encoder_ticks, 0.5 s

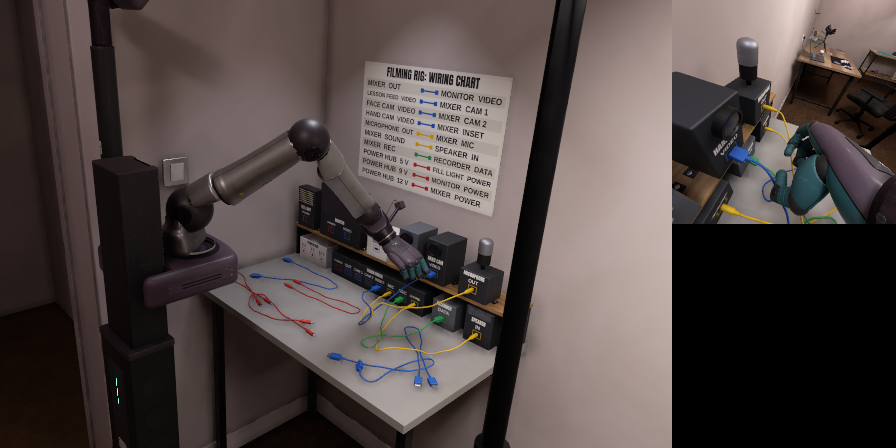R joints 51 56 39 93 74 -49 -29, 600 -306 180, 42 -2 -91, -3 -100 0, 11, tips 18 29 106, 18 66 108, 6 43 74, -10 40 66, -21 39 60. Torso joints 789. Base. Camera -594 -1186 858, 66 67 -34, 72 -69 5
2624,2690,2496,3108,2895,1486,1714,11,18,29,106,18,66,108,6,43,74,-10,40,66,-21,39,60,789,0,0,2048

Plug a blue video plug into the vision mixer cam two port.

2970,2672,2525,3366,2311,1777,1781,12,18,28,106,18,66,108,6,44,74,-10,40,66,-21,39,60,789,0,0,2048
